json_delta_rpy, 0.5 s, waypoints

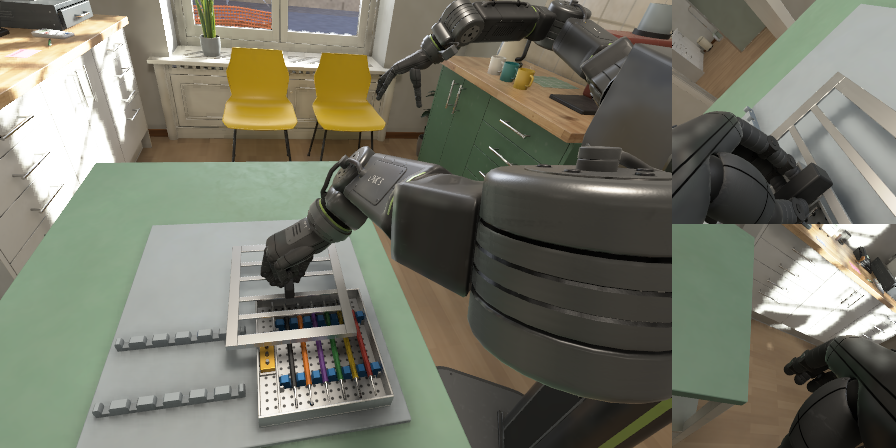R 483 -300 213, 0 0 -100, 100 0 0, 81, tips 13 -10 103, 18 89 104, 3 90 105, -11 90 102, -24 88 86. L 536 227 80, 1 0 -100, -87 -49 -1, 9, tips 13 -27 104, 20 -49 106, 5 -50 106, -8 -34 48, -18 -34 44. Base. Camera 383 572 481, 19 -77 -61, -94 -31 9

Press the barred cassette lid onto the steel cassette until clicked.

{"right": {"position": {"x": 0.1, "y": 0.2, "z": -0.1}, "thumb": {"thumb_x": -0.1, "thumb_y": 0.0, "thumb_z": 0.0}}, "left": {"position": {"x": -74.7, "y": 60.2, "z": -3.6}, "rotation": {"roll": 0.0, "pitch": 0.6, "yaw": 0.3}, "grip": 0.00, "thumb": {"thumb_x": 2.0, "thumb_y": -13.0, "thumb_z": -4.0}, "index": {"index_x": -1.3, "index_y": 6.7, "index_z": -2.2}, "middle": {"middle_x": 0.1, "middle_y": 5.9, "middle_z": -3.1}, "ring": {"ring_x": -0.5, "ring_y": -0.6, "ring_z": -0.7}, "little": {"little_x": 0.0, "little_y": -1.0, "little_z": -1.1}}, "base": {"forward": 0.0, "left": -0.1, "turn_left": 0.0}}
